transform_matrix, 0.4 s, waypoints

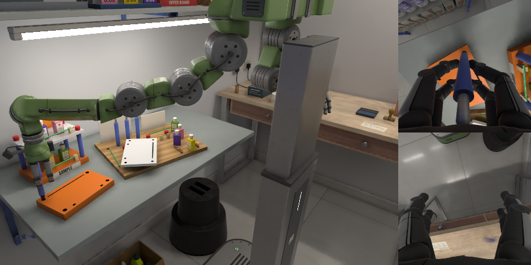R 10 -591 127, 0 0 -100, 97 -24 0, 126, tips 18 -74 147, 18 74 147, -18 74 147, -18 -74 147. L 464 659 100, 0 -1 -100, 94 -34 0, 13, tips 18 13 146, 18 -16 146, -18 -6 143, -18 5 143. Base. Camera -438 958 677, 57 -70 -44, -77 -64 2
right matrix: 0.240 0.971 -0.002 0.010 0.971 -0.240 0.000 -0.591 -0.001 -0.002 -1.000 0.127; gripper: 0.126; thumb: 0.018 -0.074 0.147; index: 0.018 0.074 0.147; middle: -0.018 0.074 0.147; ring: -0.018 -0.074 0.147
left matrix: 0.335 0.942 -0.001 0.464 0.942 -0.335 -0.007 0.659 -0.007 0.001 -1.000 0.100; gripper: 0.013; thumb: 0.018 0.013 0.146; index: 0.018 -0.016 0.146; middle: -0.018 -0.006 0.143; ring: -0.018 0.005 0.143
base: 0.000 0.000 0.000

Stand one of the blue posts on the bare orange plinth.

right matrix: 0.240 0.971 -0.001 0.010 0.971 -0.240 0.000 -0.591 0.000 -0.001 -1.000 0.127
left matrix: 0.335 0.942 -0.001 0.465 0.942 -0.335 -0.006 0.659 -0.006 0.001 -1.000 0.085; gripper: 0.000; thumb: 0.018 -0.002 0.139; index: 0.018 0.007 0.136; middle: -0.018 0.005 0.137; ring: -0.018 -0.006 0.137
